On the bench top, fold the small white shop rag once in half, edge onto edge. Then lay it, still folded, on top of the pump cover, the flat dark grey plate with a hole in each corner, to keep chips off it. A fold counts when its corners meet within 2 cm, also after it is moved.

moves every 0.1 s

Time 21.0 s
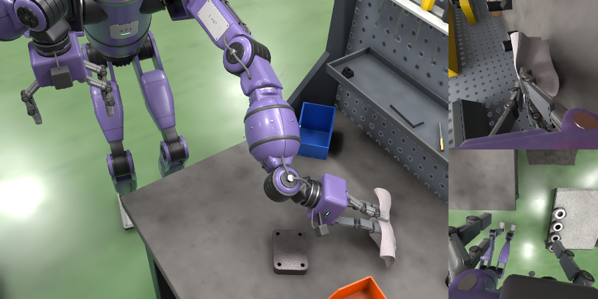C547 R424672437500600500406500466128e352633475 L593735417593534488466594505003e516684501

L476523503500500505500e500495498
L476522503501500506500
L476522503501500506500
L475522503501500506500
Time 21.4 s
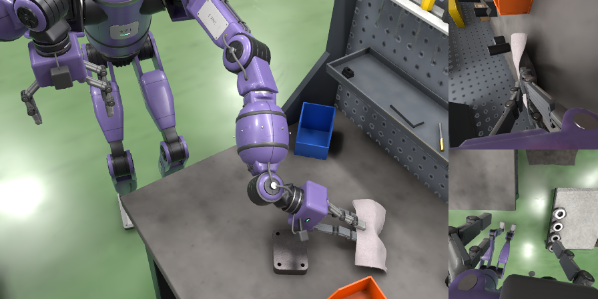C547 R424672437500600500406500466128e353633475 L580746418590542488458591505003e516683501

L475520503501500505500
L479516503500500504500
L485512502500499503500
L492506501
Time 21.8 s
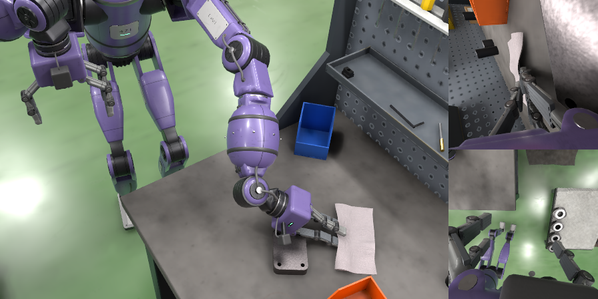C547 R424672437500600500406500466128e353633475 L571753419587548489452588506003e515683500

L497502500501500501500
L500500500
hold
L500500500500500500510
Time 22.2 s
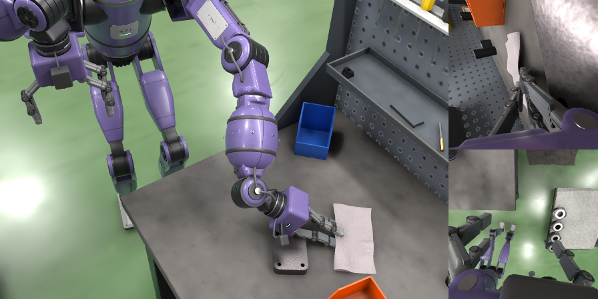C547 R424672437500600500406500466128e353633475 L570754420587549489452587506003e515684500

L500498499
L500495499499500500518
L500494500
L501496501
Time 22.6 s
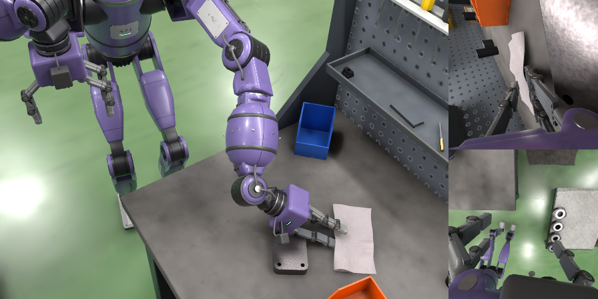C547 R424672437500600500406500466128e353633475 L570752419587549489452587506021e516682500

L501496500
L501495499
hold
hold
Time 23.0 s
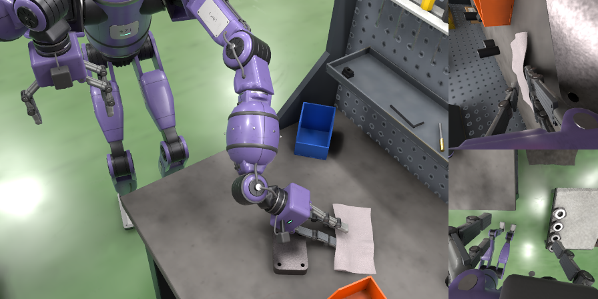C547 R424672437500600500406500466128e353633475 L571751419587549489452587506021e516681501

hold
L503500499500500500491
L504500499501500499486
L502502500
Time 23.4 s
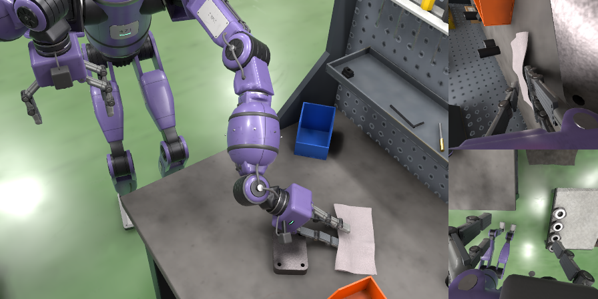C547 R424672437500600500406500466128e353633475 L572751419587548490452588506021e516682500

L500504500500500500500
L500504500
L499504500
L499503500
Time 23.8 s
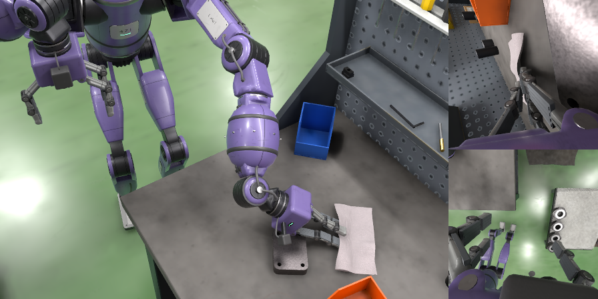C547 R424672437500600500406500466128e353633475 L572752419587548489452588506003e515683500

L500502500
hold
hold
hold
L495498499
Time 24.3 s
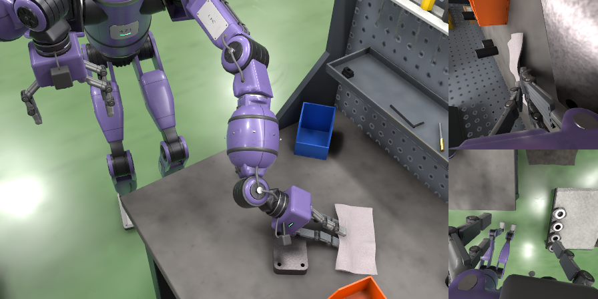C547 R424672437500600500406500466128e353633475 L572753419587548489452588506003e515684500

L490495497
L485492495500499500500
L481491495e489494494
L479489494e488491493
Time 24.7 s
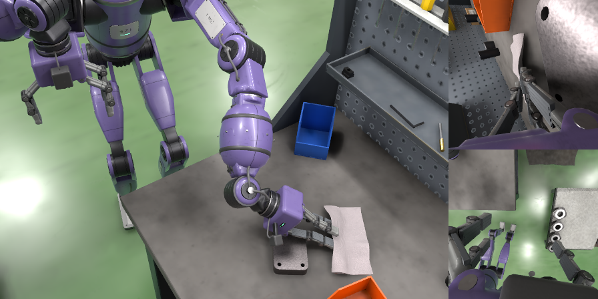C547 R424672437500600500406500466128e353633475 L565750417587548490452588506003e512682499

L479487494500499500500
L478488493
L478490493500499500500
L478495493500499500500
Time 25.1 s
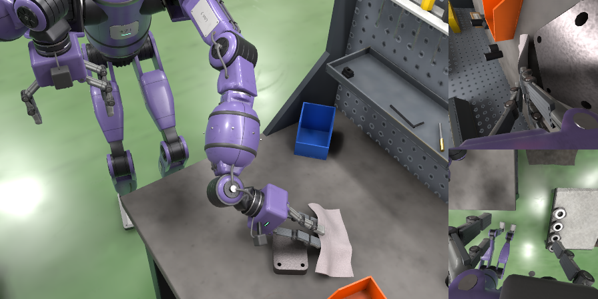C547 R424672437500600500406500466128e353633475 L557745415587548491452588505003e507679496

L477498493500499500500
L475500494500499500500
L476501495500499500500
L476503494500499500500
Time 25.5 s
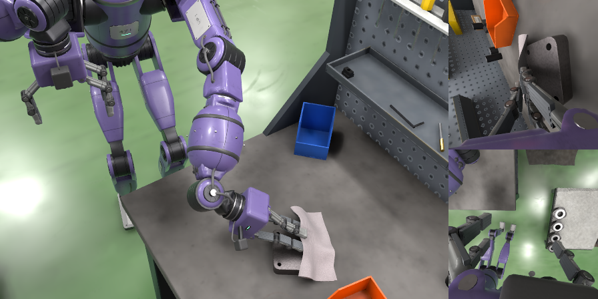C547 R424672437500600500406500466128e353633475 L546744412587549492452587504003e499682494

L476504494
L476505495500499500500
L478505496
L482504498
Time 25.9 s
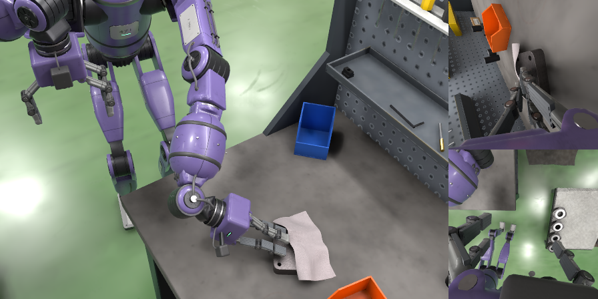C547 R424672437500600500406500466128e353633475 L534746409587549494451587504003e490687492

L488503499
L494502499500499500500
hold
hold
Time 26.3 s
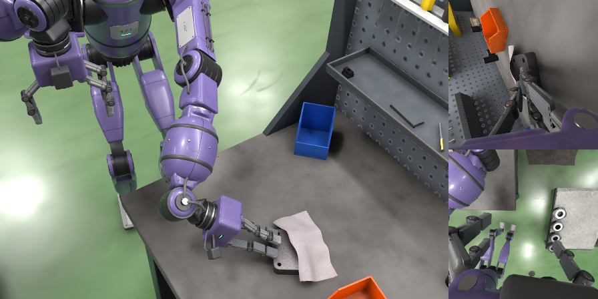C547 R424672437500600500406500466128e353633475 L531747409587549494451587503003e486689492

L501499500
hold
hold
L503493500500501502500
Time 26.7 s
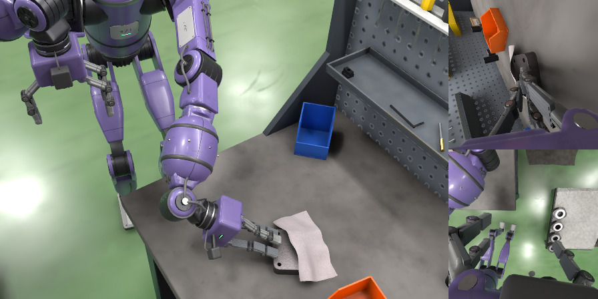C547 R424672437500600500406500466128e353633475 L531747409587549494451587503003e486689492

L507486500500502506500
L513483501501501509500e524470504
L517484501501501511500
L523489500501501513500
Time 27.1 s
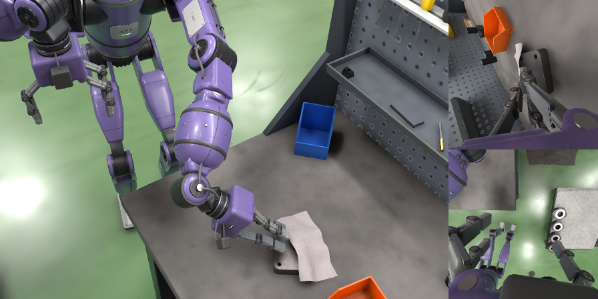C547 R424672437500600500406500466128e353634475 L536740409581559493441581505003e497677493

L527495500501500514500
L525501501501500512500
L519506501501500510500
L511511500
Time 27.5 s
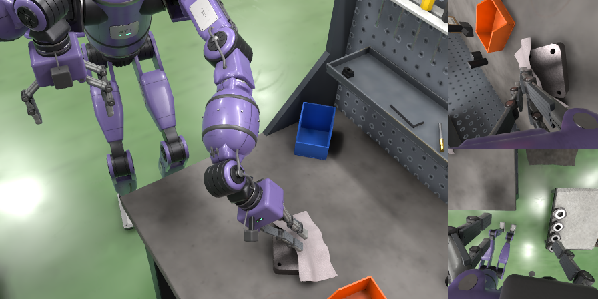C547 R424672437500600500406500466128e353634475 L546740409568573494427568506003e505676495

L504513500
L501509499500500500500
hold
hold
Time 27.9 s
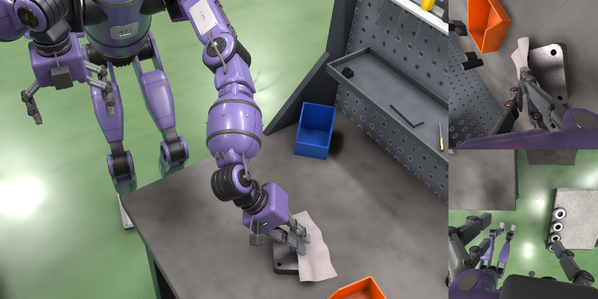C547 R424672437500600500406500466128e353634475 L548744409567574494426567506003e504679495

hold
L500502501
L500504500
L500505500
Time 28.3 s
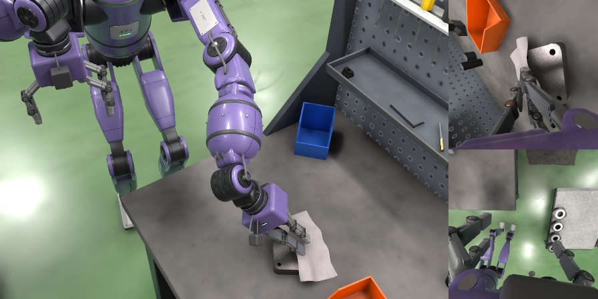C547 R424672437500600500406500466128e353634475 L548745409567574494426567506003e504680495

L499505500
L500506501
L500506501
L500505500
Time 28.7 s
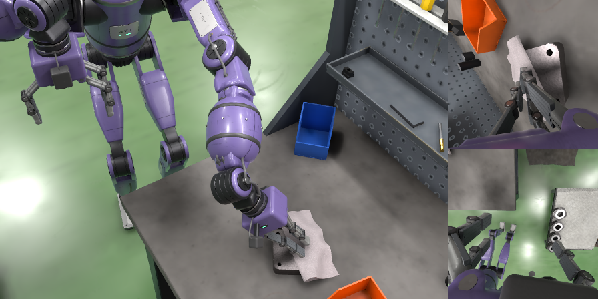C547 R424672437500600500406500466128e353634475 L548747410567574494426567506003e504681495

L499506500
L500508500
L501500500
hold
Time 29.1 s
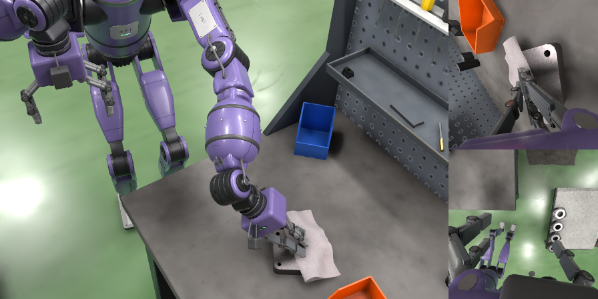C547 R424672437500600500406500466128e353634475 L547748410567574494427568506002e503682495

hold
L499500500
hold
hold
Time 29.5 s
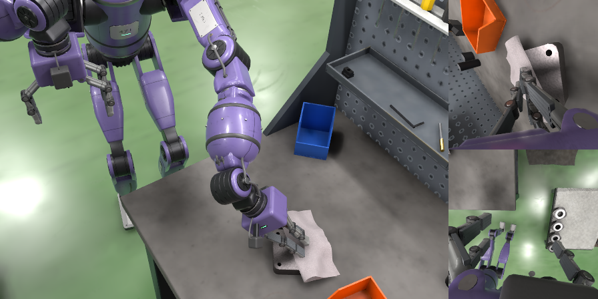C547 R424672437500600500406500466128e353634475 L548747410567574494426567506003e503682495

hold
hold
L500502499500500501500
L499502499501501501500
L497502500501502501500
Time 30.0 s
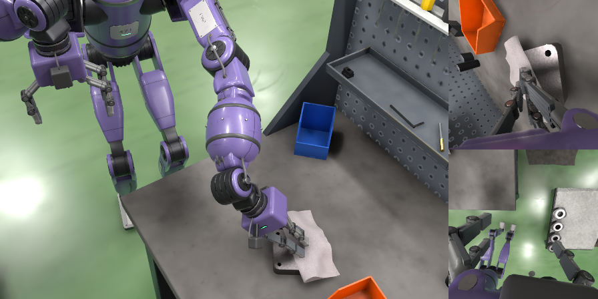C547 R424672437500600500406500466128e353634475 L547748409566574494426567508002e503682495

L496502500500503501500
L496501500500503500500
L495500500500503500500
L494501500500503500500
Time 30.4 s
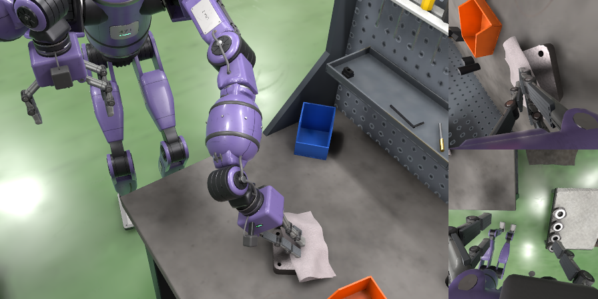C547 R424672437500600500406500466128e353634475 L545748410566574491426567511002e507679496

L496501500500502500500
hold
hold
hold
L500502500
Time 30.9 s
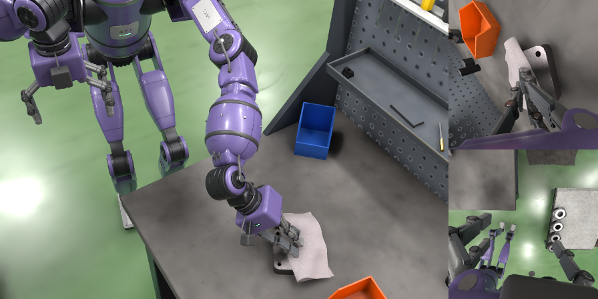C547 R424672437500600500406500466128e353634475 L544748410566574490426567512002e508678496

L500503500500501500500
L499502500499502500500
L497502500500503501500
L496502500500503501500
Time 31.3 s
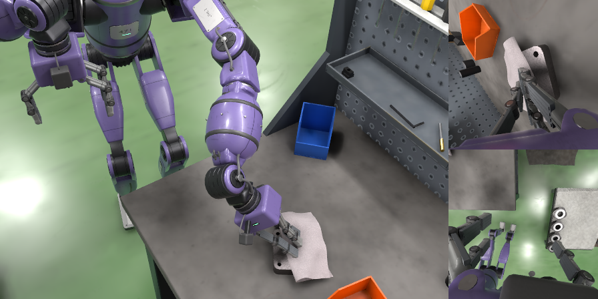C547 R424672437500600500406500466128e353634475 L544748410566575488427567513002e509677497

L495501500500503500500
L495501500500504500500
L496501500500504500500
L497502500500503500500
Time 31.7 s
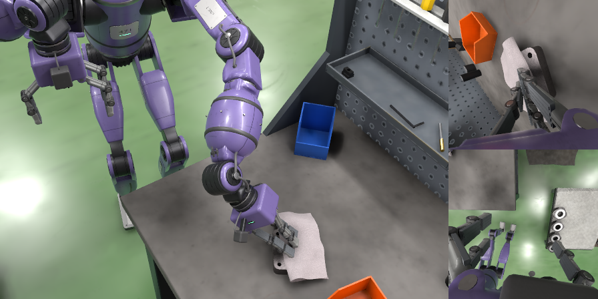C547 R424672437500600500406500466128e353634475 L542749410565574484428567517002e512675498

L496502500500503501500
L496501500
L499501500500501500500
L500501500
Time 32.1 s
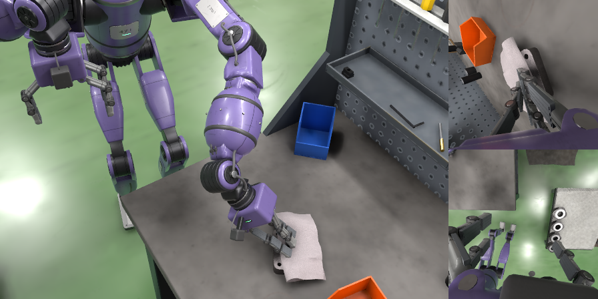C547 R424672437500600500406500466128e353634475 L540749410564574482428567519002e513674499

hold
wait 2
L499502500
L497502500501501500500
L495502500501502500500
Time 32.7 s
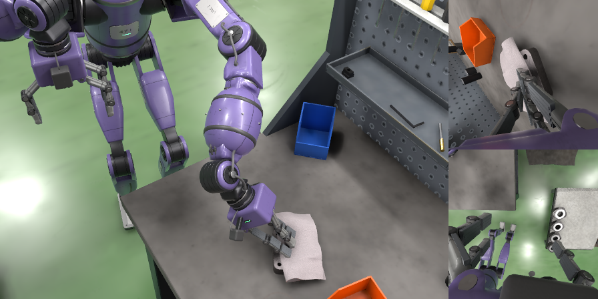C547 R424672437500600500406500466128e353634475 L540749410564574482428567520001e513674499

L495501500500502500500
L495501500500502500500
L495501500500502500500
L495502500500502500500
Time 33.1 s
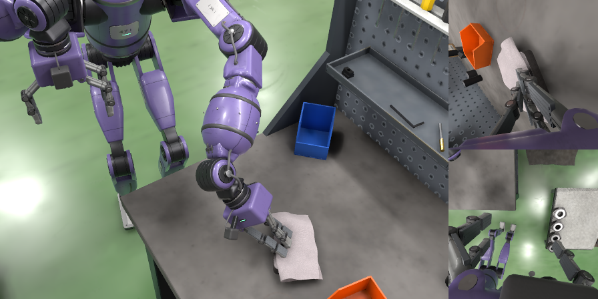C547 R424672437500600500406500466128e353634475 L537749410564574480429567522001e514673499

L495502500500502501500
L496501500500502501500
L498501500
hold
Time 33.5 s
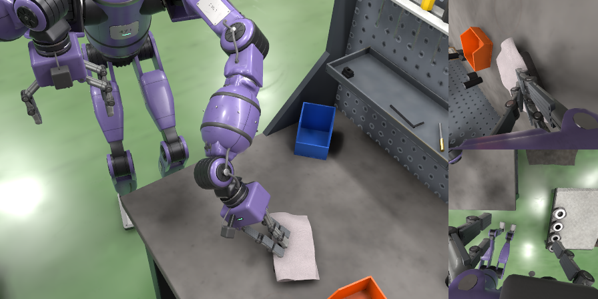C547 R424672437500600500406500466128e353634475 L536749410563574478430567524001e515673500

hold
L500493500
L499484500500500500540
L496475501500500500540
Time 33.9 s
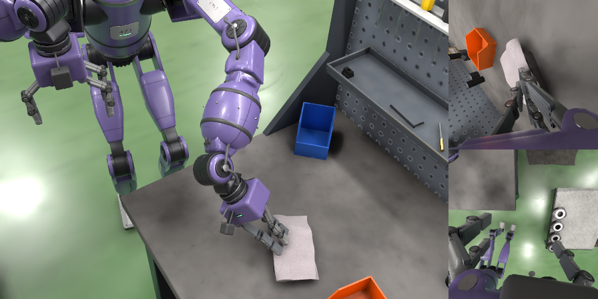C547 R424672437500600500406500466128e353634475 L535745410563574478430567524003e515670500

L492470503500500500540
L486468504500500500540
L481470506501500500540
L479472507501499500540e496479503
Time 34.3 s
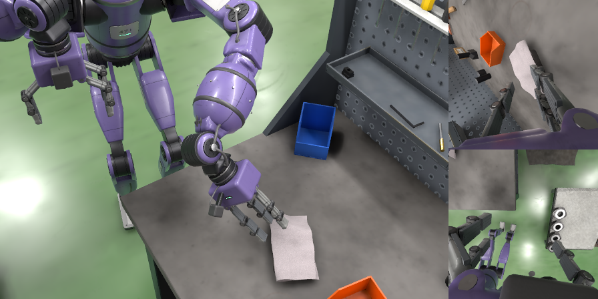C547 R424672437500600500406500466128e353634475 L528731412563575478430567525043e516662502

L480473507500499500538e495479502
L483478506
L488485505
L494491501
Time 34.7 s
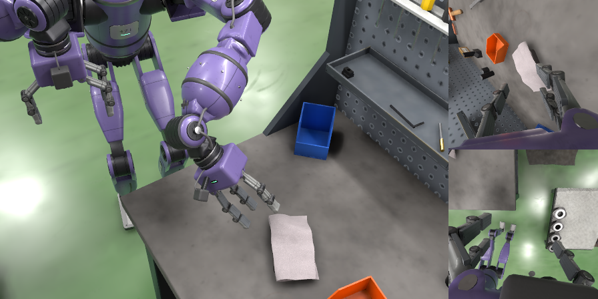C547 R424672437500600500406500466128e353633475 L522722415563574478430567524075e515655503

hold
hold
hold
hold
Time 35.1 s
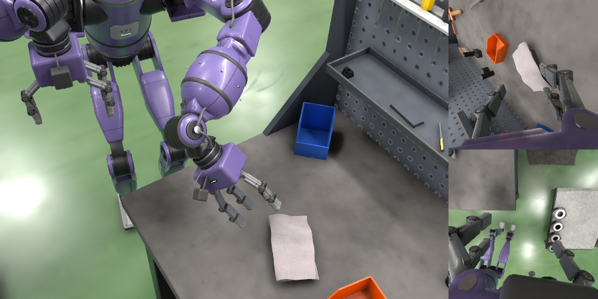C547 R424672437500600500406500466128e353633475 L522722415563575479429567524080e515654503

hold
hold
hold
hold
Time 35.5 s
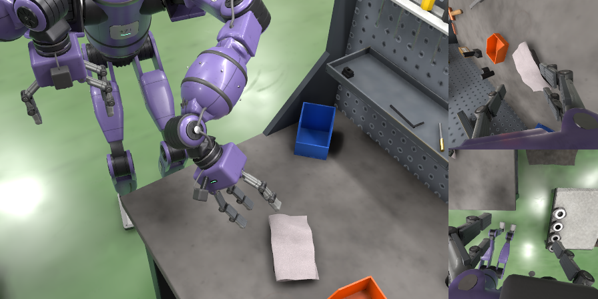C547 R424672437500600500406500466128e353633475 L522722415563575479429567524080e514654503

done
